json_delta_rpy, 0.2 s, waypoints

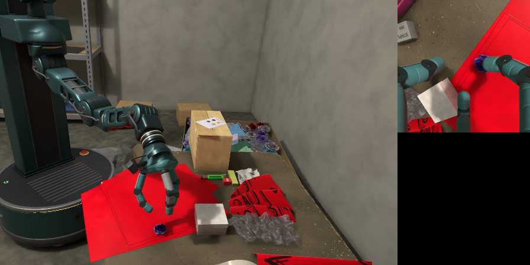R 813 -110 577, 37 -16 -91, -84 36 -40, 56, tips 0 -36 152, 32 18 152, -31 18 152. Camera 1221 -540 1064, -54 73 -42, 78 62 8

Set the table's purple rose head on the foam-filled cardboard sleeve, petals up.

{"arm": {"position": {"x": 0.0, "y": 0.0, "z": -19.1}, "index": {"index_x": -0.1, "index_y": 0.4, "index_z": -0.1}, "middle": {"middle_x": 0.1, "middle_y": 0.4, "middle_z": -0.1}}}
